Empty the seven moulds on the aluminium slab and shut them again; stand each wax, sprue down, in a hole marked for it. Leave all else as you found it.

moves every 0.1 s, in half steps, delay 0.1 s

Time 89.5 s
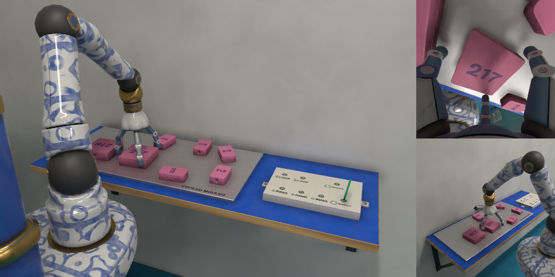C523 R443635539505600498595495469142t500420647i569540647m431539647e412526480

Rt500511500i490494500m510494500
Rt500509500i491495500m509494500
Rt500506500i502502500m501499500
Rt500505500i502502500m499501500
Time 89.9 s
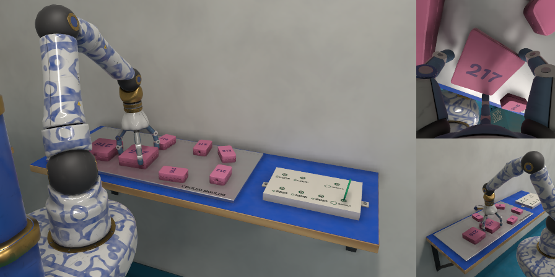C523 R443635539505600498595495469123t500432647i562535647m440534647e412526480

Rt500505500
Rt500506500
Rt500506500
Rt500499500i498499500m502499500
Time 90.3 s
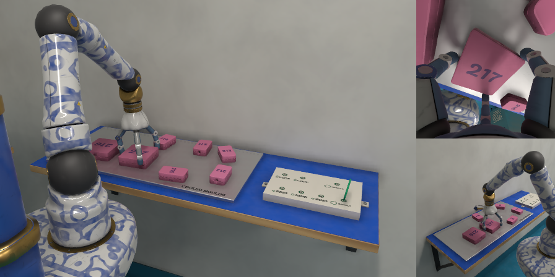C523 R443635539505600498595495469120t500440647i564537646m439535647e412526480

Rt500500501i488493503m512493502
Rt500511501i475485503m525486502
Rt500522499i463479500m536479498
hold
R496500501500494500500i464482499m535482497
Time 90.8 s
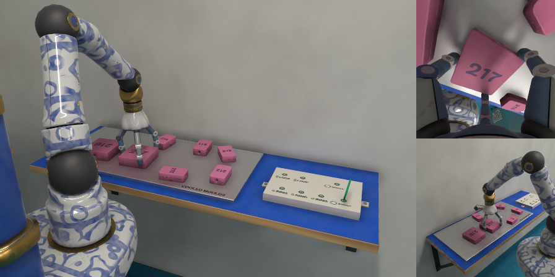C523 R443635539505600498595495469113t500442648i561533647m442531647e412526480

R494500502500484500500
R496500500500474500500m536483497
R497500499500466500500
R501500497500462500500
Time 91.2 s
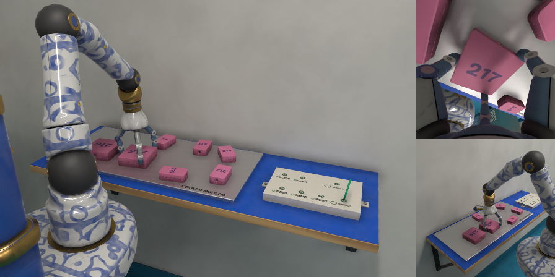C523 R442635539505600499598495479112t500442648i560534647m441530647e413526479

R503500497500458500500m537485497
R503500497500454500500
R503500497500452500500m538486497
R503500497500454500500
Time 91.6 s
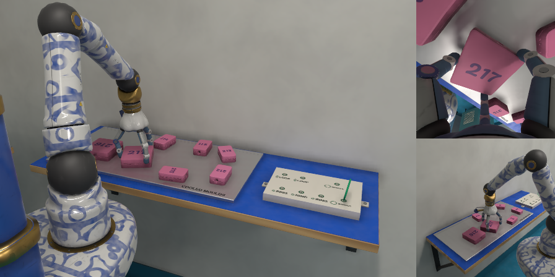C523 R442635538505600501599495510112t500442648i560534647m442530647e415525477

R505500496500456500500
R504500499500456500500
R504500499498460501500
R502500499498466501500
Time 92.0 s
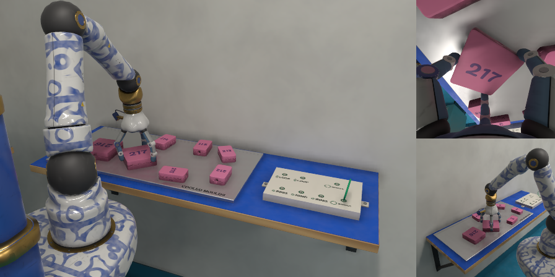C523 R443635538505600503590494542112t500442648i560533647m442531647e417524476

R501500497500470500500
R502500499503478497500
R505500502507490491500
R506498504508496488500m538487497
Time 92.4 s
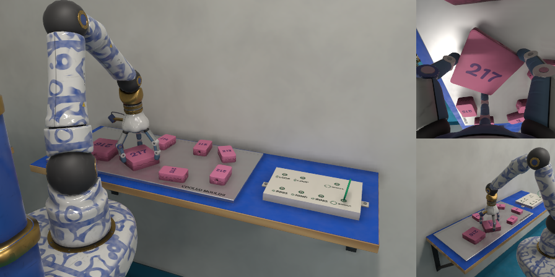C523 R444635538505600504579493561112t500442648i560533647m442531647e419523475

R508500503510498487500
R509502505510500487500
R511504506509500486500t500522499i464485500m536488498
R512504508511500485500
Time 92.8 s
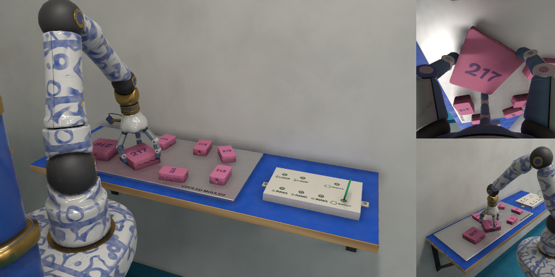C523 R444635538511599509578485561112t500441647i562531647m443530647e418522472

R509500507511500485500i463487500
R505496502510500487500
R502492499
R500492500i462487500m535487498
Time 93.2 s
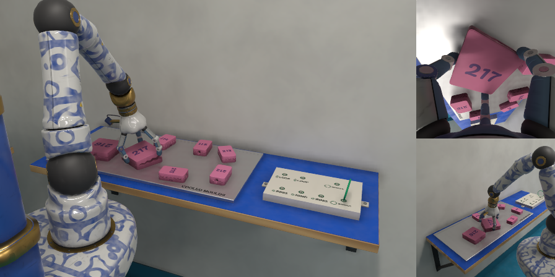C523 R445634539520597516576475560112t500441647i562531647m444531647e416521469

hold
hold
Ri462485499m535485497
hold
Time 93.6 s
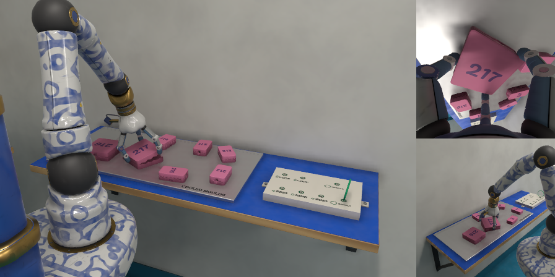C523 R445633539521596517575473560112t500442648i561533647m443532648e416521468

Rt500515499i469489501m529489499
Rt500510500i474493502m524492500
Rt500507500i478495502m520494501
Rt500505500i481496502m518495501
Rt500504500i483496502m516496501
Rt500503500i484497502m515496501
Rt500502500i485497502m514497501
Rt500502500i486498502m513497501
R499498498t500501500m513498501
Ri487498502
Rm512498501
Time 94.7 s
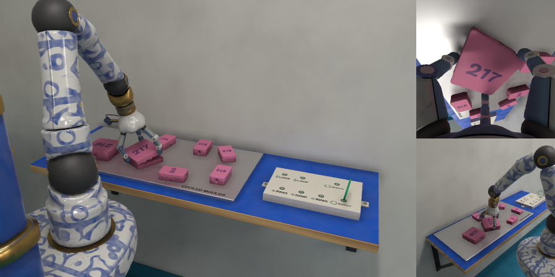C523 R445633539521596517575473560115t500441648i562535647m442532647e416521468

Rt500501500
hold
R500494500498500501500i488498502
R498484501494502507500
R492466497489502515500
R482448488485500521500i487498502
R473440481481500523500t500501500i489495502m510496501
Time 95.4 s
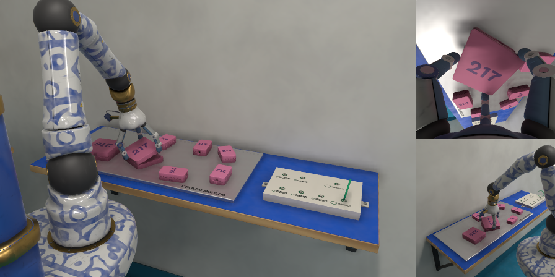C523 R444629539516598513577479560115t500441648i562534647m442532647e417521467

R466446475483500522500t500501500
R461456472486500518500
R472476479491500510500
R491492493495500504500
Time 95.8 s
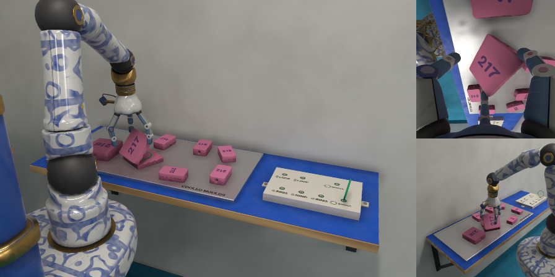C523 R437618533501600501579499562113t500442648i561533648m441531647e420519462

hold
R500500500
R500500500500500500500
R497498497
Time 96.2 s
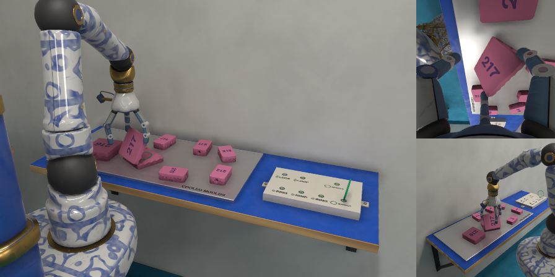C523 R436617532499600500579501562113t500442648i561532648m441531647e420519462

R482490488495500504500
R473486481493500505500
R482490488495500504500
hold
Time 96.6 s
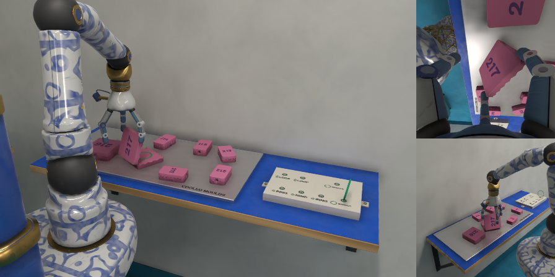C523 R432616529496600497579505561113t500442648i561532648m441530647e421519460

hold
hold
hold
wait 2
R478498483
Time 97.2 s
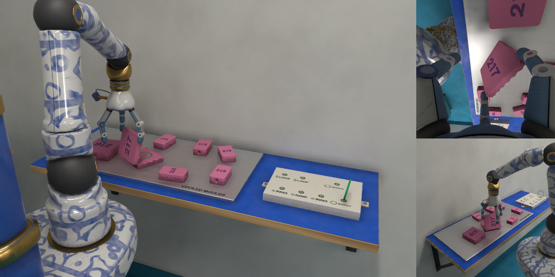C523 R432615529496600497579506561113t500442648i561532648m441530647e421519460

R456500466
R450506460
R453516463497500503500
R456526466496500506500
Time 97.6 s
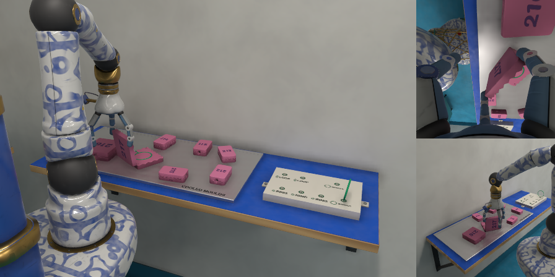C523 R424617522495600497579506561113t500442648i561532648m441530647e422517453

R460534469496500506500
R463540472495498504500
R471546475492498507500
R481548484482500520500
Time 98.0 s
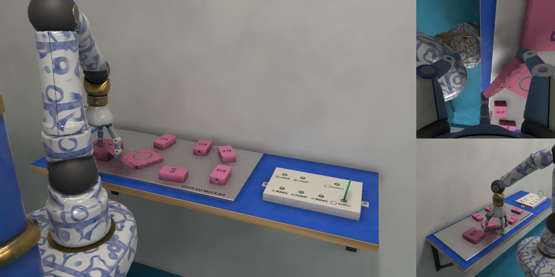C523 R415625516492599494578511561113t500442648i561533648m441530647e422517452

R490546491476500531500
R497540497480500525500
R499530498489500515500
R499516498
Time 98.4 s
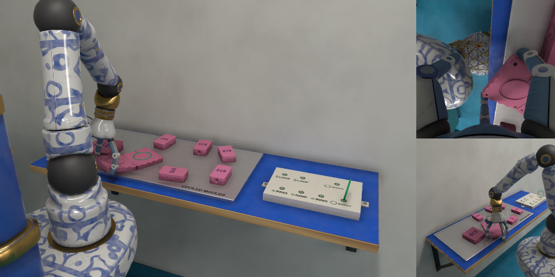C523 R413634514475595480574532558113t500442648i561532648m441530647e418520466

hold
hold
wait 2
R500498500t500498500i491498501m509498501
R500490500t500491500i497501501m502502501
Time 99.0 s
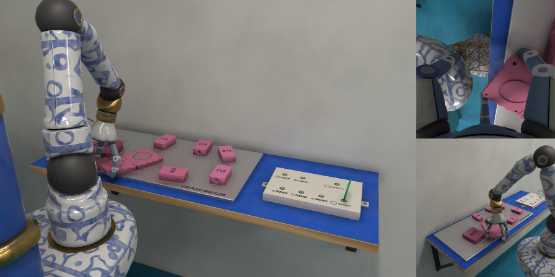C523 R412635514474594479574534558113t500442648i561533648m441531647e418521469

R500468500t500484499i503505499m495507500
R500452500i506506499m492508499
R500464500t500490499i506505499m492507499
Rt500494499i504503499m496503499
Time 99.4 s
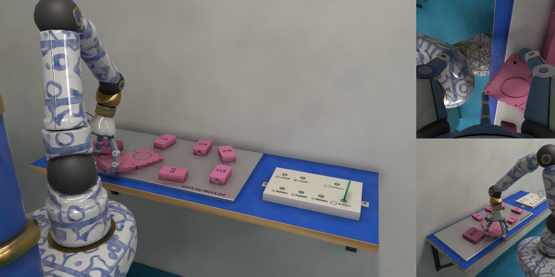C523 R412629514474594479574534558129t500428647i564537647m437536647e419520464

Rt500496500i501501500
hold
hold
R521490505496524491500t500503500i499499500m501499500
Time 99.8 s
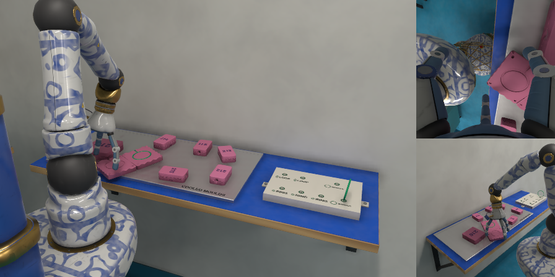C523 R412628513474594479574534558140t500422647i568539647m433539646e419520463

R542482509495550481500t500509500i494497500m506496500
R553488516495566476500t500513500i490494500m511494500
R556498523494574474500i490494500m511494500
R558504527496578474500t500506500i491494500m510494500
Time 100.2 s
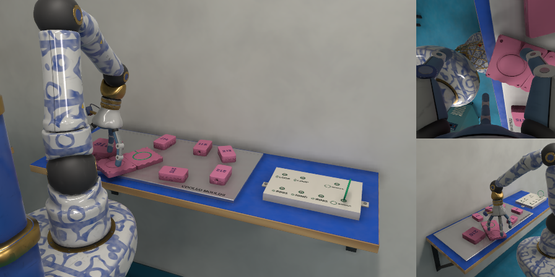C523 R420626516478596484592526531125t500430647i562536647m439535647e420519461

R558506527498578473500t500504500i491494500m511494500
R557508531501580476500t500504500i490494500m511494500
R559512535504580477500t500506500i490495500m510494500
R561520536505580479500t500507500i490495500m510494500e485510532
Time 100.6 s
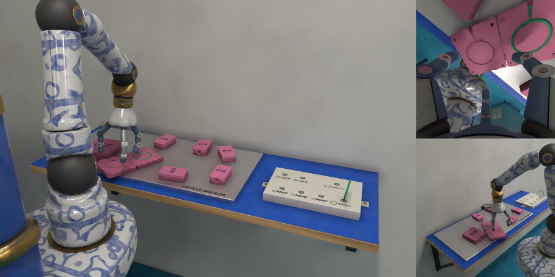C523 R433627522488599491596509472101t500438647i551529647m452528647e420520464

R563526540508578482500t500508500i490494499m510494496
R557534540508560486500t500508499i490494495m510494492
R546538536505536491500t500509500i490494491m511494489
R526526522502516495500t500508500i489494487m511494490
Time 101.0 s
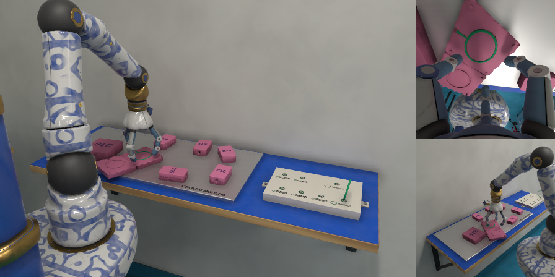C523 R446632531498600499568501426076t500447647i538522645m464521643e417523473

R509508507501506497500t500511494i490494490m510494493
Rt500512491i490494495m509495497
Rt500511489i491495499m508495499
Rt500512491i490494499m510494499
